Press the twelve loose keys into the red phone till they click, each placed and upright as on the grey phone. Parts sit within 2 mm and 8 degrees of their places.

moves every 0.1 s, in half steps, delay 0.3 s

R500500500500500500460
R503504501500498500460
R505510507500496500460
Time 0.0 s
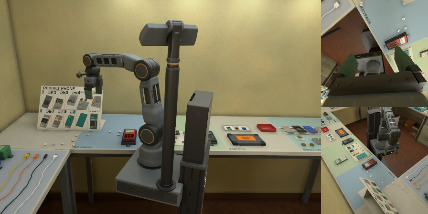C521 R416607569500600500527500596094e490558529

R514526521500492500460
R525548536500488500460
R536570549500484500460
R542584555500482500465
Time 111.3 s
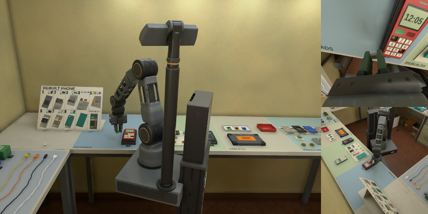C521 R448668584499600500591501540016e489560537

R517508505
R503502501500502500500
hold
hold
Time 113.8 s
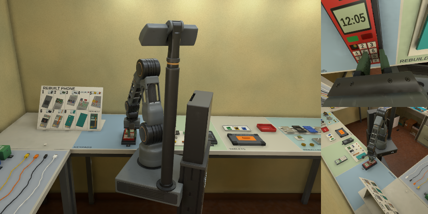C521 R465676587500600500600500505024e491560540

R500490500500500500476
R500492500
R500496500
hold
hold
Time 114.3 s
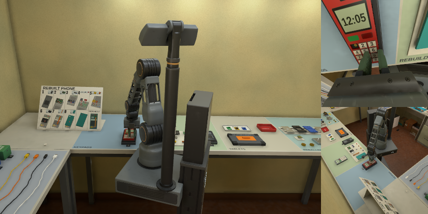C521 R465674587500600500600500505015e492560539

hold
R500508500
R500514500
R500522500
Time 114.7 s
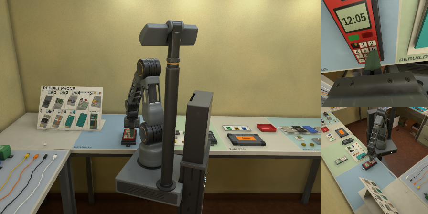C521 R465674587500600500600500505000e492559539

R500526500
R499526498
hold
hold
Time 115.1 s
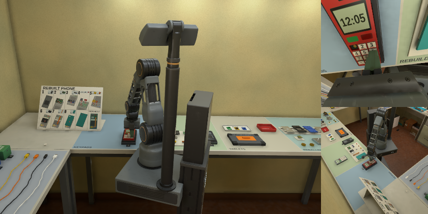C521 R465676587500600500600500505000e491560541

R499514498
R499498498
R499468498
R500438500500500500530
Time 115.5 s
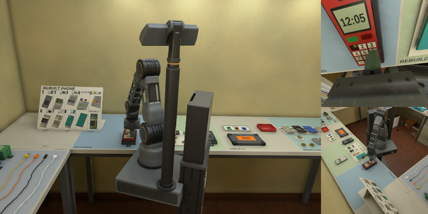C521 R465676587500600500600500505000e491560541

R500438500
R500462500
R500484500
hold
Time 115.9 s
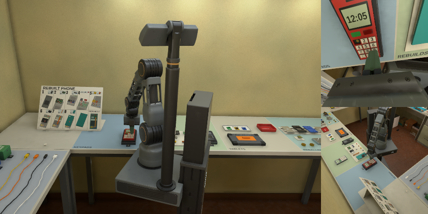C521 R465668586500600500600500505000e494559535

hold
hold
hold
hold
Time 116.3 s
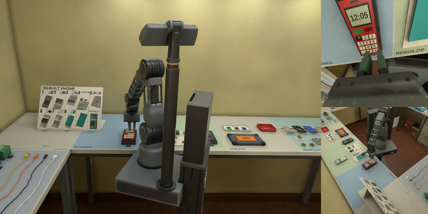C521 R465664586500600500600500505021e496558531

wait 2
B501500505
B505500518
R498500501 B510500537
B514501554
R497502499500498500500 B516501563
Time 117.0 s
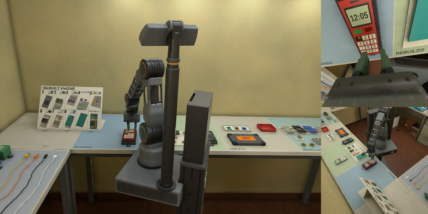C521 R465664586500600500600500505030e496558531

B517501564
B515501557
B512501546
B508500528
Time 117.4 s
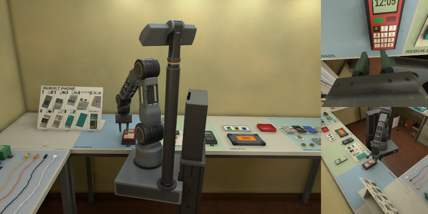C521 R451664580500600500598500519030e489558530

hold
R501500502
hold
hold
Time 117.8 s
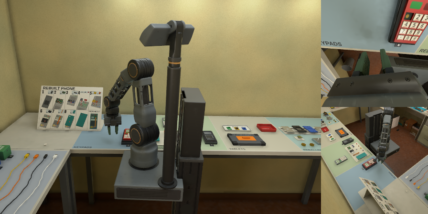C521 R438665572500600500594500533030e483558527

hold
hold
R491500499500494500500
R478500497500488500500
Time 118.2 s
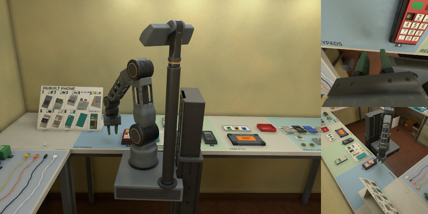C521 R438665572500600500594500533030e483558528

R446500497500474500500
R416500495500460500500
R391500491500454500500
R380500491500452500500
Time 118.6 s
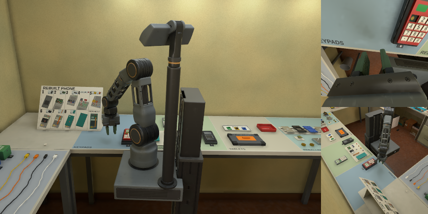C521 R435665572500600500592500539030e482558528

R374500491500450500500
R372502491501450502500
R371502490499450503500
R373500489498450501500
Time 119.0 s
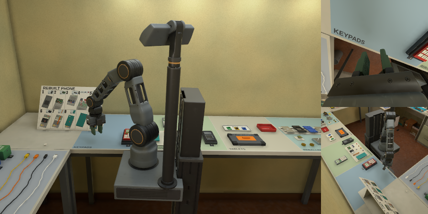C521 R412664570501600500574499567030e470561534

R372500491500450500500
R372500491501450502500
R372502491501450502500
R372506491501450502500
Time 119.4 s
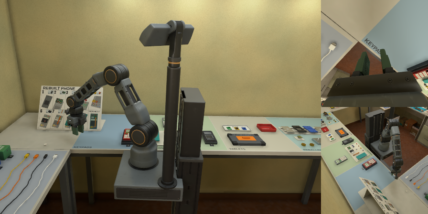C521 R386665567501600500546500589030e453568539

R374520491501450502500
R380534491501452502500
R404540493500458500500
R431536496500466500500
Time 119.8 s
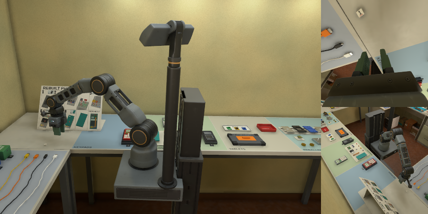C521 R359665565501600500511500599030e436581540

R462522500499478503500
R485508501
R496500501
hold
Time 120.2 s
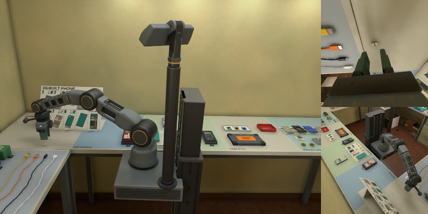C521 R341673563501600500483500599030e421602542

hold
hold
hold
R500512500500502500494
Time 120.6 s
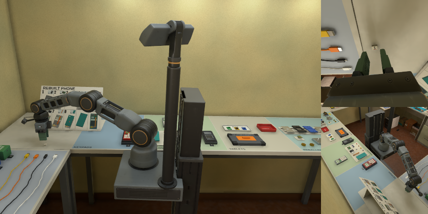C521 R340673563500600500481500598030e420605542

R501524502
R501536502500504500500
R501540502
R500534500
R500524500
